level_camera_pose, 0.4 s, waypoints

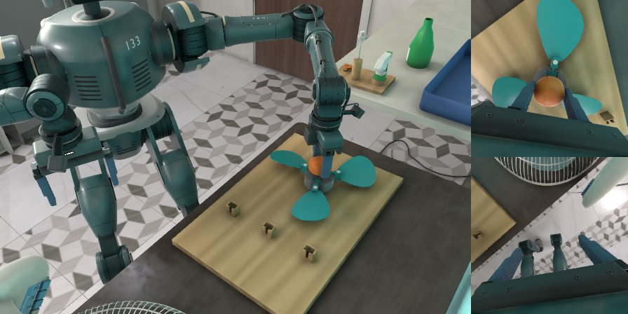R -321 558 589, 0 100 0, -91 0 -42, 110. L 185 683 780, 0 100 -1, 16 -1 -99, 55. Base. Camera 779, -3 64 77, 100 4 0
R420640397500600500409500458110 L546671445500600499516499401055 B500500500

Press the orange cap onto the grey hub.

L547673445500600499516499401045 B499500500
